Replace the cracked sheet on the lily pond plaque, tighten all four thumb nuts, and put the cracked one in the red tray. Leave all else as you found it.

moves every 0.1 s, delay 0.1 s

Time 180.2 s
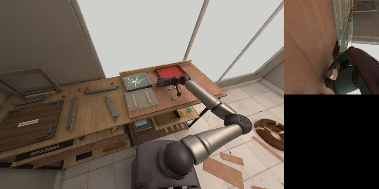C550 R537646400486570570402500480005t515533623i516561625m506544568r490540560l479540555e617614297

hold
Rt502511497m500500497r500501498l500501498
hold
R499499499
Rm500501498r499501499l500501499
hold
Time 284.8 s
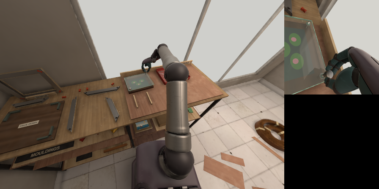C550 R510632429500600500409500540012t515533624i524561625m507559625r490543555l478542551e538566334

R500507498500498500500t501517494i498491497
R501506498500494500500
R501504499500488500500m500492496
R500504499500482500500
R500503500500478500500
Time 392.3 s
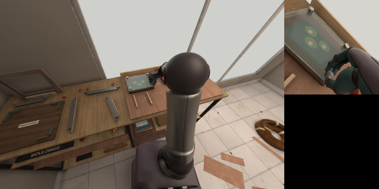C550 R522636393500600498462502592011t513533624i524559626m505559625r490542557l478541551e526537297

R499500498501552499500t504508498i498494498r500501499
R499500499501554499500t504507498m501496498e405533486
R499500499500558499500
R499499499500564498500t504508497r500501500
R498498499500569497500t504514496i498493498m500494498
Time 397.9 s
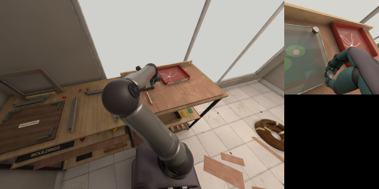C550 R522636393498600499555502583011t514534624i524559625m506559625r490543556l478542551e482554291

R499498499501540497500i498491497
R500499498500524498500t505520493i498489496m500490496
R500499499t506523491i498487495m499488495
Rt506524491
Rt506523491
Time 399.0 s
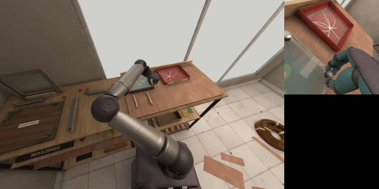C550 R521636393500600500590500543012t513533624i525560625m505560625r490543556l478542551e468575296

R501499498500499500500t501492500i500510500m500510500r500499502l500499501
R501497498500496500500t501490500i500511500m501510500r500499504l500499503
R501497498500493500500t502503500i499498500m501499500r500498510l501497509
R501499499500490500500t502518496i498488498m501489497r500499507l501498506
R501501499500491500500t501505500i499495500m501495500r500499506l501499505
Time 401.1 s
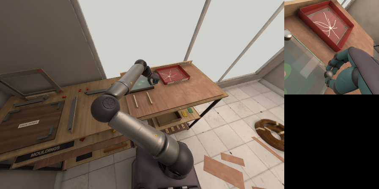C550 R521636393500600499591500541011t513535623i524561625m506560624r490541557l478541552e468575296

R502499499500521500500t506524490i497487495m500489495r499501499e497521516
R502499499500515500500t507524490r499502499
hold
hold
hold
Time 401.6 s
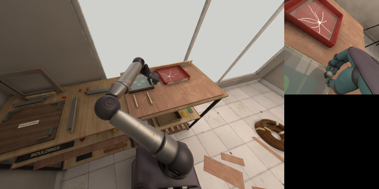C550 R522636393500600500598500519010t512534623i524560625m506559624r490543556l478542551e467581301

Rt509525490i498487495m499490496
hold
Rt505514496i499493498m500494498
Rt500501500i499499500m501500500
Rt500498500i499502500m501503500
Rt500497500i499504500m500505500
R501497499t500501500i500501500m500501500
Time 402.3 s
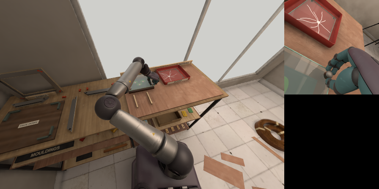C550 R522636393500600499598500518013t511532624i524561625m506560624r489543556l478542551e467581301

R501491499t500499500i500502500m500502500
R501481499t501489500i500511500m500511500r500498502l500499502
R502471498500498500500t503485500m500512501r500499504l500499503
R505464495500490500500t503490500i500508500m500509501r501497505
R511461489500477500500t502492500i500507500m500508500r500499506l501498505
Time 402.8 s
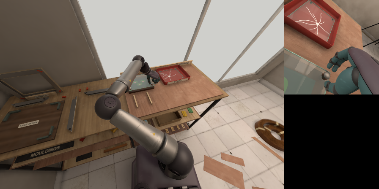C550 R522631393500600499598500518033t513523624i523572625m506571624r490542558l478541552e468579301

R518462481500463500500t501493500i500508500m500509500r500500504l501499503
R525465475500450500500r500501504l500500503
R528469471500443500500t500493500i500507500m500507500r500500502l500500502
R529474471500441500500r500500502e570418443
R528477471500442500500t500495500i500504500m500504500r500499501e583426449
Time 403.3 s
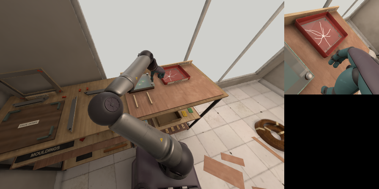C550 R528617387500600499579501561055t515512624i524582625m506582625r490541564l478540557e476558285

R527479472501443500500t501496500i500504500m500504500r500499501l501500501e588439456
R527478472501443500500t501499500i500501500m500501500e594450461
R525480475501448500500t500497500i500503500m500503500l501500501e593462468
R522483479501456500500
R516489485500469500500
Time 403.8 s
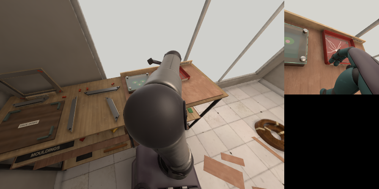C550 R537608376500600499516501599065t515507624i524587625m506587625r490540566l479539559e509534268

Ri500501500
hold
R501499498500497500500
hold
hold
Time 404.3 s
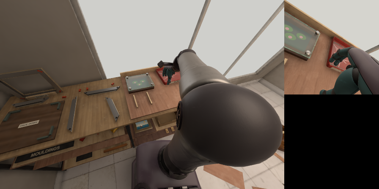C550 R541606373500600500490500599069t515505624i524589625m507589625r490540566l479539559e525530264

R497502506500499500500t500501500i500499500m500499500e501500506
R494504512500498500500
R488507524500497500500t500505500i500498500m500498500
R482513536500495500500t501514500i500493500m500494500r500500498l500500499e465511544
R475518548500494500500t500506500i500494500m500495500r500501500l500500501e457517558
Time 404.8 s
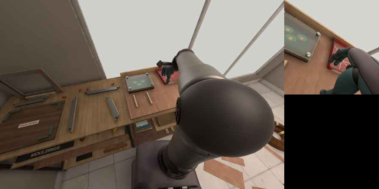C550 R539606376500600500488500599067t515506624i524588625m507588625r490540566l479539559e524530267

R471523556500493500500m500495500r500500501l500500501e459522565
R470525559500493501500t500505500i500496500m500497500r500500501l500500501e467526565
R469526560500493501500t500502500m500497500e474528563
R469525560501492501500t500504500i500495500m500495500e479531561
R468524560501492501500t500502500i500495500
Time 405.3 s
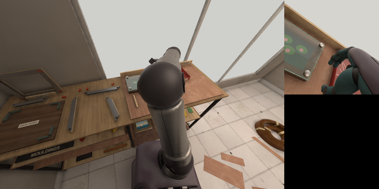C550 R529614396501600499479501598049t515516624i524580625m506581625r490540566l479539560e509538290

R469523560501492501500t500503500i500495500m500495500
R468523560501492500500t500503500i500496500m500496500
R472523554501493500500t500503500i500496500m500496500
R478524542t500503500i500497500m500496500
R486521527501497501500t500501500i500500501m500500501
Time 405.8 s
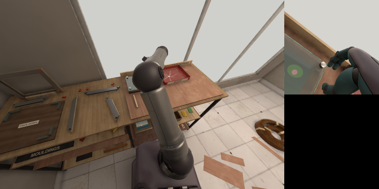C550 R517624419501600499469501595039t515520624i524573625m506574625r490540566l479539560e505552311

Rt501509498i500496499m500496499r500500498l500500499
Rt500503500i500498500m500498500r500500499
Rt501513498i499493499m500493498r500500498l500500498
Rt500501500i500499500m500499500r500500501l501500500
Rt499496501i500502500m500501501
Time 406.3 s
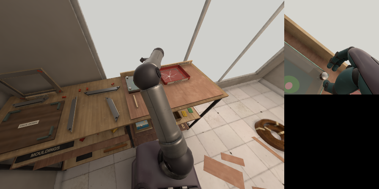C550 R513629426500600500466500594027t516527623i523569625m506570625r490540565l478539559e505557318

Rl500500501
R501502499
R500507499m500501500
R500512500t500501500i500499500m500499500e496506504
R500516500
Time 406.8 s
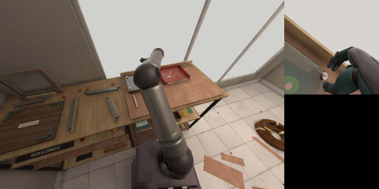C550 R513630426500600500466500594032t515523624i523571625m506570625r490540566l478539559e505557318

R501516500t500503500i501500500
R501514499500500499500t501511497i500496499m500495498r500500499l501500499
R501509499t500505500i500492500m500495500r500500501l501500500
R501505499i500491500
Ri500497501m500497501r500500501l500500501
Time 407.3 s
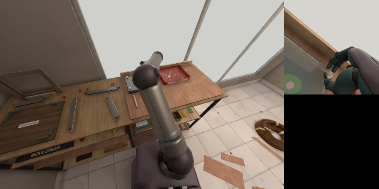C550 R513635426500600500466500594020t515531623i524566625m506566624r490540566l479539559e504559319

Rt500502500i500497500m500495500
Rt500503500
R501500499t500503499m500498499
R501500499500503500500t501513496i499493498m500495497r500500498l500500498
R501500499500511500500t502523491i498488496m499490495r500500497
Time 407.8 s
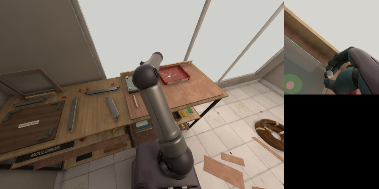C550 R513636426501600500466500594015t515531624i524561625m506561625r490540566l479539560e504559320

R501500499500517500500t503526490i498487495m499489495r500500497l501500497
R501499499500520500500i498487495m499489495r500500497
R501499499500521500500m500489495r500500497l501501497
R501499499501522500500r500500497
R501499499501521500500r500500497l500500498
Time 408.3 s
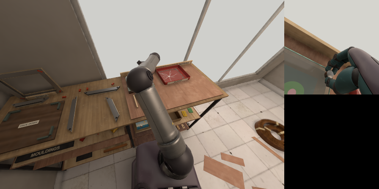C550 R513636426500600499487501599010t514534623i525559625m506560624r490540562l479540555e498560317

Rm499488495r500500497l500500498
R501499499500508500500
Rt506523491r500501498l500501498
R501499500
Rt506522491i497489496m500489495r500501498l500501498
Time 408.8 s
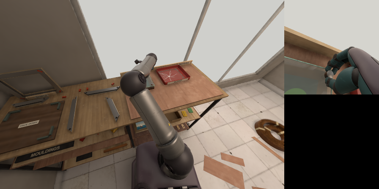C550 R513636426500600500503500600010t514534623i525559625m506560625r491540558l479541553e492563316

Rm500490495
Rt503512496i498494498m500494498
Rt500501500i500499500m500499500r500500501l500500501
Rt500498500i500502500m499502500
Rt500497500i500504500m500504500
R501497499t500500499i500501500m500501500e497503500
R501492499t500499500i500502500m500503500
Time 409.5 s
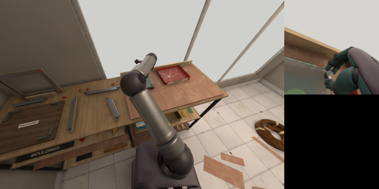C550 R513636426500600500503500600017t514530624i525562625m506562625r491541558l478541552e492563316

R501483498t500490500i500511500m500511500r500500502l500500502
R501473498t501488501i499512500m500512500r500498503
R504466496i499510500r500499506l501498503
R510463491500499500500t501492500i499508500m500507500l500499503
R516464485500497500500t501492500i500508500m500508500l500500503
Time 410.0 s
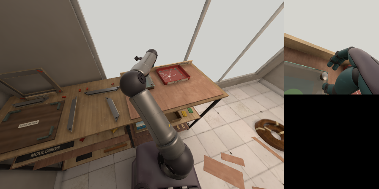C550 R513628426500600500503500600040t514519624i524574625m506574625r491539562l479540555e492562314

R523466478500495500500r499500502l500500503
R528468473500493500500t500493500i500507500m500507500r499501502l501499503e518473480
R532469469500493500500e520472479
R534470467500492500500t500494500i500506500m500506500e522472477
R534470466500492500500e524473477
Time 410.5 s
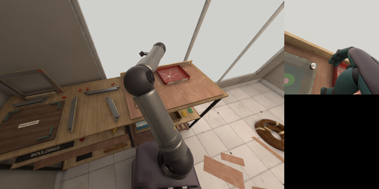C550 R522616417501600500496500600060t515510624i524584625m506584625r490540566l479539559e498553308

R532472468500492500500t500495500i500504500m500504500
R527477474500493500500
R520483481
hold
R506495494
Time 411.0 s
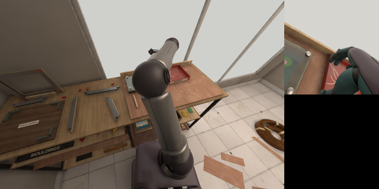C550 R532606407500600500487500599069t515504624i524589625m506589625r490540566l479539559e506543299

hold
hold
hold
R501499499
hold
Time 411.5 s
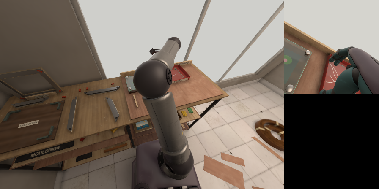C550 R533606406501600500487500599070t515504624i524589625m506589625r490540566l479539559e507543298

hold
hold
hold
hold
hold
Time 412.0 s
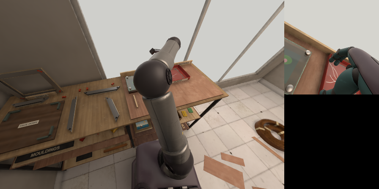C550 R533606406501600500487500599070t515504624i524589625m506589625r490540566l479539559e507543298

done
